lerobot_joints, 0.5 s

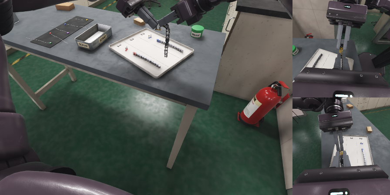R joints 99 -1 -63 48 -69 14 -116, 612 191 992, 14 78 -61, 98 -17 0, 9. L joints -55 138 38 60 19 86 -79, 614 227 977, -8 -83 -56, -100 9 0, 3. Torso joints 501. Camera 127 34 1208, 59 27 -76, 41 -91 0
{"right_j1.pos": 98.7, "right_j2.pos": -0.9, "right_j3.pos": -63.5, "right_j4.pos": 47.8, "right_j5.pos": -68.8, "right_j6.pos": 13.8, "right_j7.pos": -115.5, "right_grip.pos": 9, "left_j1.pos": -55.5, "left_j2.pos": 137.7, "left_j3.pos": 38.3, "left_j4.pos": 60.2, "left_j5.pos": 19.2, "left_j6.pos": 86.2, "left_j7.pos": -78.9, "left_grip.pos": 2, "t1.pos": 500.8}

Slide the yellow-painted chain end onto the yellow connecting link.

{"right_j1.pos": 98.4, "right_j2.pos": -0.8, "right_j3.pos": -63.6, "right_j4.pos": 47.9, "right_j5.pos": -68.6, "right_j6.pos": 13.8, "right_j7.pos": -115.7, "right_grip.pos": 0, "left_j1.pos": -55.5, "left_j2.pos": 137.7, "left_j3.pos": 38.2, "left_j4.pos": 60.3, "left_j5.pos": 19.2, "left_j6.pos": 86.2, "left_j7.pos": -78.9, "left_grip.pos": 0, "t1.pos": 500.9}
